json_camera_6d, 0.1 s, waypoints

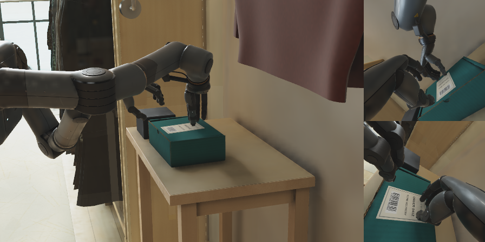R 34 -8 1583, 2 95 31, 4 -31 95, 22, tips 17 27 124, 25 66 125, 6 66 125, -14 66 121. L -90 -38 1544, 55 62 56, -72 69 -5, 49, tips 16 -14 124, 26 -79 125, 6 -79 125, -15 -79 121. Base. Camera 511, -3 -96 -26
{"right": {"position": [0.034, -0.008, 1.583], "rotation": [-0.999, 0.012, 0.042, 0.036, -0.311, 0.950], "gripper": 0.022, "thumb": [0.017, 0.027, 0.124], "index": [0.025, 0.066, 0.125], "middle": [0.006, 0.066, 0.125], "ring": [-0.014, 0.066, 0.121]}, "left": {"position": [-0.090, -0.038, 1.544], "rotation": [0.416, 0.375, -0.828, -0.721, 0.691, -0.049], "gripper": 0.049, "thumb": [0.016, -0.014, 0.124], "index": [0.026, -0.079, 0.125], "middle": [0.006, -0.079, 0.125], "ring": [-0.015, -0.079, 0.121]}, "base": [0.000, 0.000, 0.000]}

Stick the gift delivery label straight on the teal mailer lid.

{"right": {"position": [-0.003, -0.007, 1.572], "rotation": [-0.999, 0.006, 0.051, 0.047, -0.315, 0.948], "gripper": 0.022, "thumb": [0.017, 0.028, 0.124], "index": [0.025, 0.066, 0.125], "middle": [0.006, 0.066, 0.125], "ring": [-0.014, 0.066, 0.121]}, "left": {"position": [-0.103, -0.069, 1.548], "rotation": [0.344, 0.275, -0.898, -0.607, 0.795, 0.011], "gripper": 0.050, "thumb": [0.016, -0.013, 0.124], "index": [0.026, -0.080, 0.125], "middle": [0.006, -0.081, 0.125], "ring": [-0.016, -0.080, 0.121]}, "base": [0.000, 0.000, -0.001]}
